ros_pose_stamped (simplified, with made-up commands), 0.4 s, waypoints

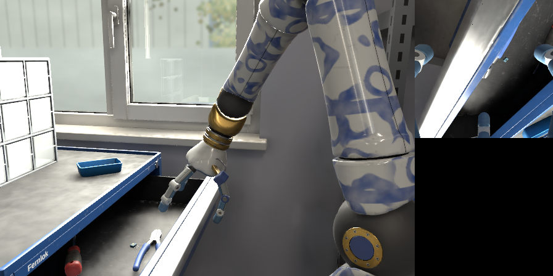R 88 -430 128, 29 -28 -92, 65 -65 40, 129, tips 0 -73 146, 63 36 147, -63 37 147. Camera 472 234 440, -53 -82 -21, -84 55 1
pose: {position: {x: 0.0880, y: -0.4303, z: 0.1278}, orientation: {x: 0.904, y: 0.375, z: 0.081, w: 0.187}}
gripper: {position: 0.1294}
thumb: {thumb_x: 0.0000, thumb_y: -0.0727, thumb_z: 0.1464}
index: {index_x: 0.0629, index_y: 0.0365, index_z: 0.1465}
middle: {middle_x: -0.0629, middle_y: 0.0365, middle_z: 0.1465}

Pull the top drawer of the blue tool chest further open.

pose: {position: {x: 0.0825, y: -0.4240, z: 0.0794}, orientation: {x: 0.905, y: 0.374, z: 0.081, w: 0.188}}
gripper: {position: 0.1297}
thumb: {thumb_x: 0.0000, thumb_y: -0.0727, thumb_z: 0.1461}
index: {index_x: 0.0632, index_y: 0.0368, index_z: 0.1464}
middle: {middle_x: -0.0631, middle_y: 0.0368, middle_z: 0.1464}
